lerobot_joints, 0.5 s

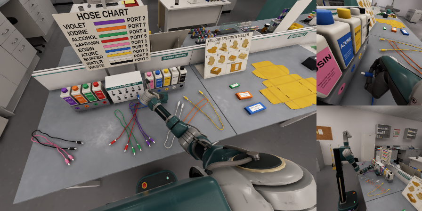R joints 26 8 -31 75 -26 -90 127, 617 -171 846, 48 -1 -88, -3 -100 0, 1, tips 17 35 105, 18 58 107, 6 45 62, -10 43 56, -22 42 51. Torso joints 803. Base. Head -15 56. Camera 122 -21 1512, 54 -14 -83, -26 -97 0
{"j1.pos": 25.8, "j2.pos": 7.9, "j3.pos": -30.6, "j4.pos": 75.3, "j5.pos": -26.3, "j6.pos": -90.3, "j7.pos": 126.7, "grip.pos": 1, "thumb_x.pos": 16.7, "thumb_y.pos": 35.2, "thumb_z.pos": 105.4, "index_x.pos": 18.4, "index_y.pos": 57.8, "index_z.pos": 106.9, "middle_x.pos": 6.0, "middle_y.pos": 44.9, "middle_z.pos": 62.4, "ring_x.pos": -10.0, "ring_y.pos": 43.1, "ring_z.pos": 55.8, "little_x.pos": -21.8, "little_y.pos": 41.8, "little_z.pos": 51.0, "t1.pos": 802.9, "forward.pos": 0.0, "left.pos": 0.0, "turn_left.pos": 0.0, "pan.pos": -15.0, "tilt.pos": 56.1}

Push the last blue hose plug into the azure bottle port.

{"j1.pos": 25.8, "j2.pos": 7.9, "j3.pos": -30.6, "j4.pos": 75.3, "j5.pos": -26.3, "j6.pos": -90.3, "j7.pos": 126.7, "grip.pos": 0, "thumb_x.pos": 17.7, "thumb_y.pos": 41.3, "thumb_z.pos": 102.3, "index_x.pos": 19.4, "index_y.pos": 51.7, "index_z.pos": 104.8, "middle_x.pos": 6.0, "middle_y.pos": 44.9, "middle_z.pos": 62.4, "ring_x.pos": -10.2, "ring_y.pos": 43.4, "ring_z.pos": 55.5, "little_x.pos": -21.1, "little_y.pos": 41.0, "little_z.pos": 51.8, "t1.pos": 802.9, "forward.pos": 0.0, "left.pos": 0.1, "turn_left.pos": 0.0, "pan.pos": -15.0, "tilt.pos": 56.1}
